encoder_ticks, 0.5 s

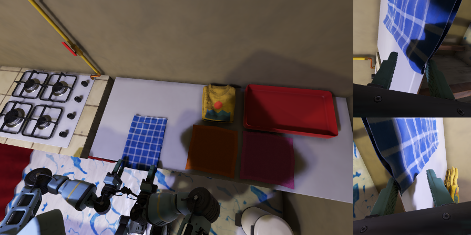R joints 103 22 -125 125 -8 -103 32, 463 -90 19, 93 2 -38, 38 -1 93, 45. L joints 88 29 -110 125 -17 -100 15, 464 92 16, 93 0 -38, -38 0 -93, 45. Torso joints 383. Base. Camera 455 -314 898, 33 16 -93, 16 -98 -11
3222,2296,620,3473,1960,881,2407,45,3053,2373,797,3466,1850,914,2221,45,383,0,0,2048

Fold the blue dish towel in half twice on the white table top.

3222,2296,620,3473,1960,881,2407,33,3052,2374,797,3467,1849,914,2221,33,382,0,0,2048
